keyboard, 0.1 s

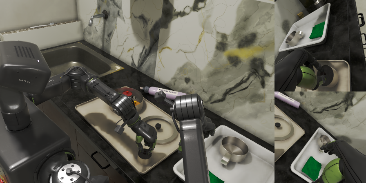R 206 529 530, 0 100 0, 68 0 73, 96, tips 15 -12 123, 21 106 124, 4 106 125, -13 107 122, -28 104 102. L 74 711 636, 1 100 -1, -97 1 24, 0, tips 15 -36 124, 16 -57 126, 6 -44 69, -10 -40 61, -21 -40 55. Base. Camera 768, 3 55 83, 100 -6 0

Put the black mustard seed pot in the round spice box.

L> r13 w3 middle 0 0 -1
